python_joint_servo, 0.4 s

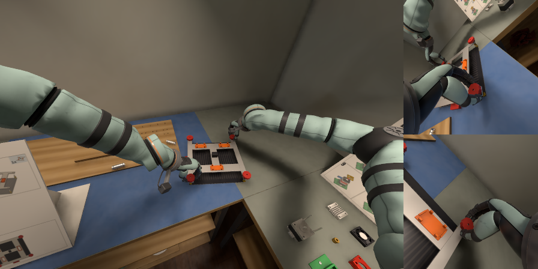R joints 82 71 -76 94 78 -62 74, 627 -285 48, -1 1 -100, 100 -4 -1, 24, tips 12 21 104, 20 58 105, 5 59 105. L joints 134 31 -129 109 44 -3 81, 447 -51 49, 0 0 -100, -31 95 0, 24, tips 13 -22 104, 20 -58 105, 5 -58 105. Torso joints 181. Base. Head -12 30. Camera 191 -19 484, 73 -18 -66, -20 -98 4
right.servo_j([1.439, 1.240, -1.333, 1.649, 1.357, -1.090, 1.289])
right.gripper.move(0.024)
right.move_thumb(0.012, 0.021, 0.104)
right.move_index(0.020, 0.058, 0.105)
right.move_middle(0.005, 0.059, 0.105)
left.servo_j([2.334, 0.538, -2.260, 1.906, 0.763, -0.051, 1.412])
left.gripper.move(0.024)
left.move_thumb(0.013, -0.022, 0.104)
left.move_index(0.020, -0.058, 0.105)
left.move_middle(0.005, -0.058, 0.105)
torso.move(0.181)
base.move(0.000, 0.000, 0.000)
head.move(-0.211, 0.523)

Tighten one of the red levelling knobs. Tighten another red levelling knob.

right.servo_j([1.580, 1.022, -1.445, 1.523, 1.551, -1.788, 2.391])
right.gripper.move(0.010)
right.move_thumb(0.014, 0.036, 0.100)
right.move_index(0.019, 0.050, 0.103)
right.move_middle(0.005, 0.050, 0.102)
left.servo_j([2.279, 0.406, -2.325, 1.515, 0.030, 0.867, 1.001])
left.gripper.move(0.009)
left.move_thumb(0.013, -0.035, 0.101)
left.move_index(0.019, -0.052, 0.103)
left.move_middle(0.005, -0.051, 0.103)
